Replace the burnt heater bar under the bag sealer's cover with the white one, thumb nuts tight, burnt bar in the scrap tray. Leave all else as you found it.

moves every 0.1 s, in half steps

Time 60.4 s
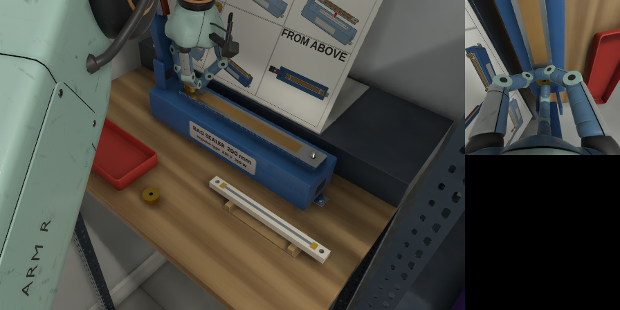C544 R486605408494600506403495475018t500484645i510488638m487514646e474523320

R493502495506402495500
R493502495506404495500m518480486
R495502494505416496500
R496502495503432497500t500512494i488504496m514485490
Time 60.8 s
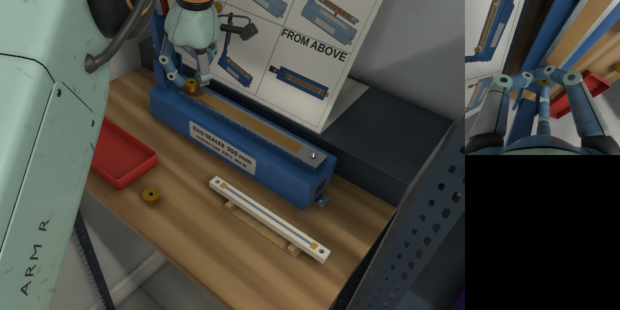C544 R486605408494600506442501419018t500484646i510488638m486513646e474522320

R498502494502462499500t500504498i496502499m505495497
R498502494500488500500t500499500i501501500m500501500
Rt500497499i503502500m498502500
Rt500496499i505504501m496503500
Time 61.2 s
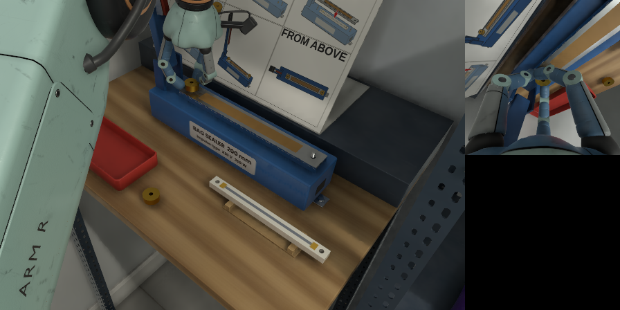C544 R485605407494600506457502410022t500480646i511487637m485514646e474522320

Rt500495500i511513506m494501500
Rt500495500i513522509m495499500
Rt500498501i515525511m497498500
Ri510528508m499498500
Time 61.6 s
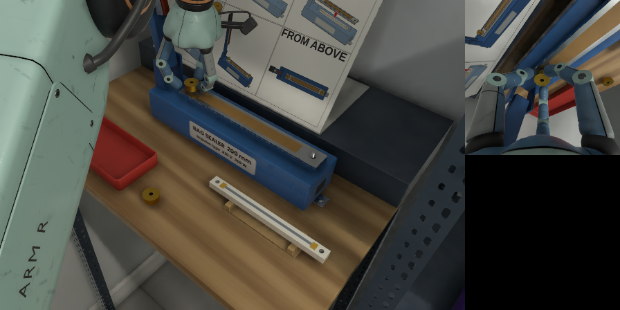C544 R485605407494600506457502410032t500475646i522504644m479514646e474522320

Ri502513503
Ri496502500
Ri495495499
hold
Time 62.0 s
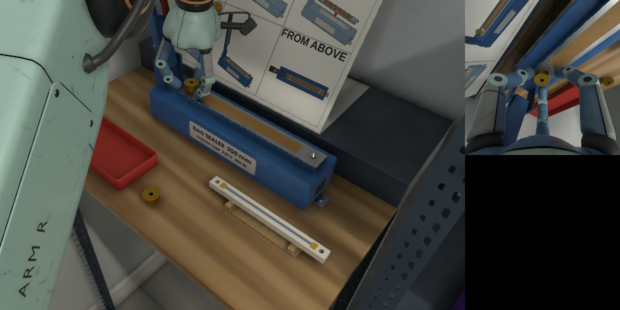C544 R485605407494600506456502410035t500476647i523515647m479513646e474522320

R500500500500504500500
R500500500498526501500
R500500500497554503500
R500500500495580504500
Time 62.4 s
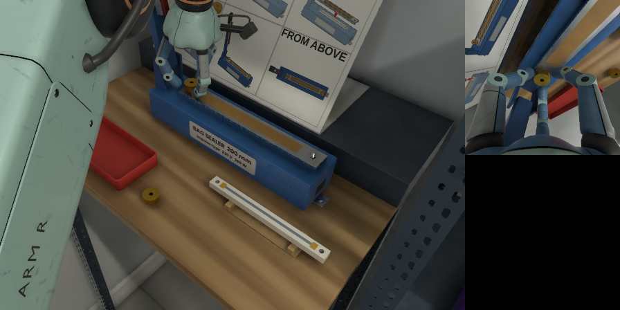C544 R485605407494600506439501421033t500476647i522513647m479513646e474522320

R500500500494596505500
R498500501492604507500
R498502501491604505500
R498502501493604504500m498500501
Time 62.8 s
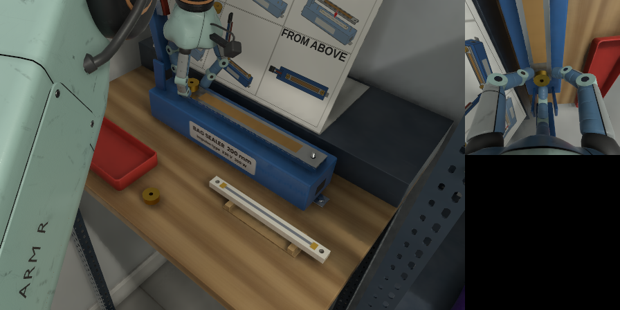C544 R485605407493600506401494484032t500476647i522513647m480512646e474522320

R498500501494604505500
R501500502494606505500
R501502502491604505500
R500500500491604505500
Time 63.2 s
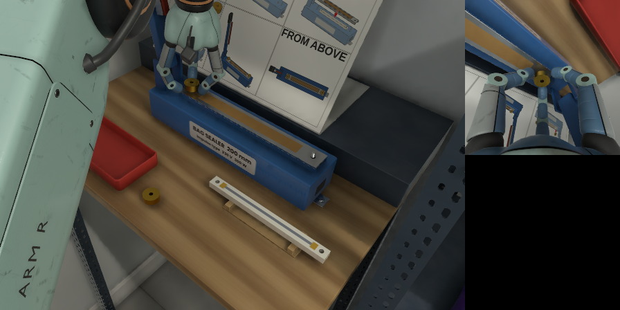C544 R485605407493600506420491559033t500476647i522513647m479512647e474523320

R500498500494604505500
R500500500494606505500
R500500500494604505500
R500500500494606505500
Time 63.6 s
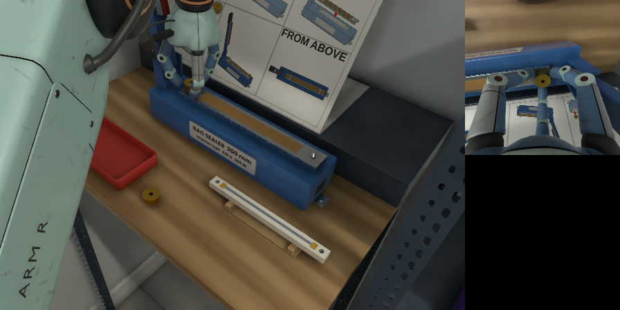C544 R485605407493600506485493599031t500476647i520509646m479512647e474522320

R498500501494604505500
R500502500494588505500
R498502501494568502500t500505500i496499501m505497500
R500500500496540501500i496498500
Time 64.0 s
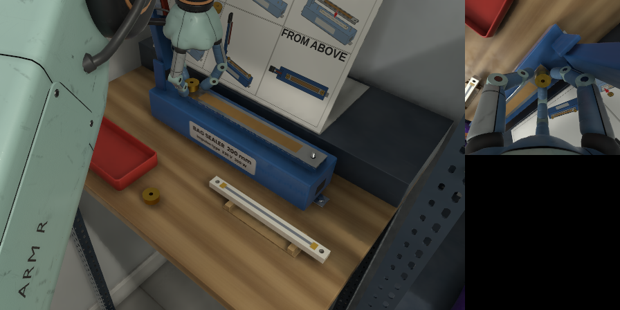C544 R485605407493600506549498587030t500476647i520511646m480512647e474522320

Rt500505500i496499500
R500500500t500505500i495497500m501499499
Rt500503499i495498498m506496497
Rt500510495i486493493m515491492
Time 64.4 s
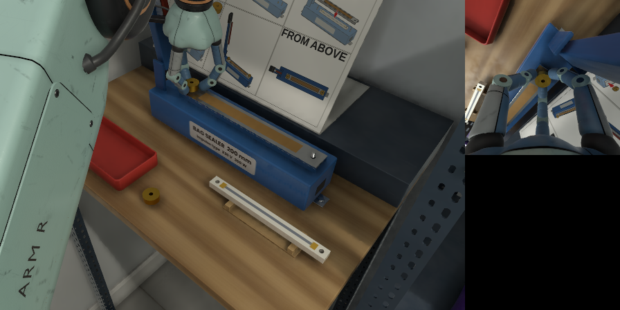C544 R485605407494600505554499584024t500481647i517510647m482511647e474522320

Rt500516491i479488486m524486486
Rt500513494i483490490m520488490
R500500500500498500500m519489490
R500498500502484499500i483491491m518489490
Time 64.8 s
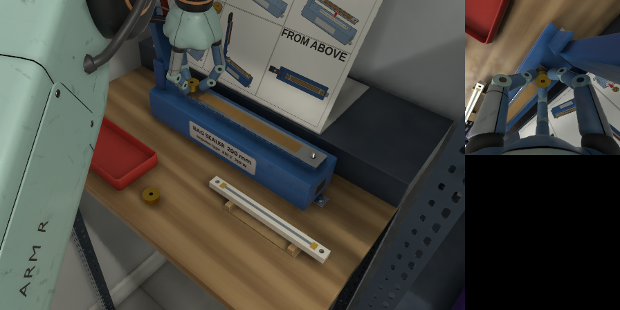C544 R485605407494600505552499585021t500482646i516509646m483510647e474523320

R500498500502470499500t500512494
R500500500503464500500
R500500500504464499500
R500498500503464497500
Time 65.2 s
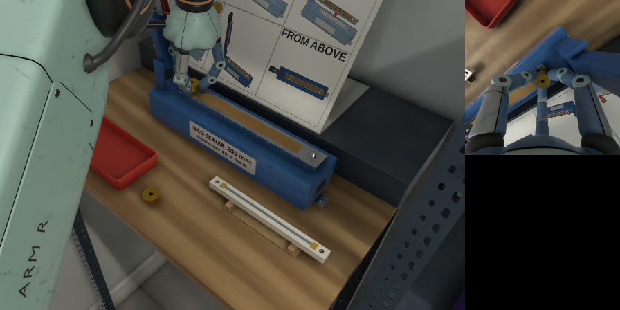C544 R485605407494600506528496596021t500482646i516509646m482509647e474522320

R500500500502464499500
R500500500502464499500i484490491m520491490
R500498500503464497500
R500498500503462497500
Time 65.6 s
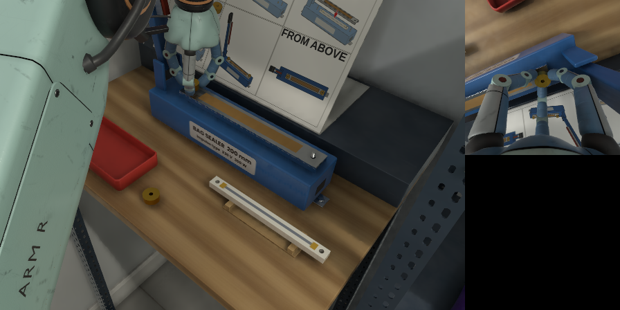C544 R485605407494600506501494600021t500482646i516509646m482509647e474522320

R500500500502462499500
R500500500502464499500
R500498500504464499500
R500498500504464499500
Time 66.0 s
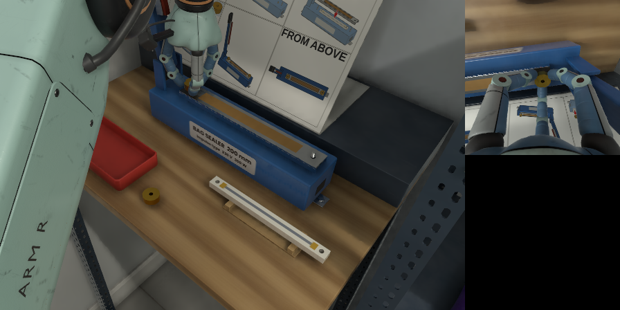C544 R485605407493600506473492596021t500482646i516509646m482509647e474522320

R500500500502464499500
R498500501502464499500
R498500501503464497500
R498498501503464497500t500513494i484489490m521491489
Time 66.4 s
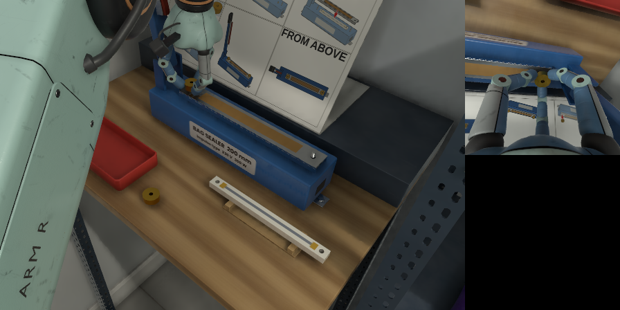C544 R485605407494600506448492585021t500482646i516509646m482509647e474522320

R498498501503460497500t500515493i481488488m523490487
R498500501504438499500t500517491i479487486m526489484
R498500501506416498500t500518491i478486486m526488484
R498498501507406496500
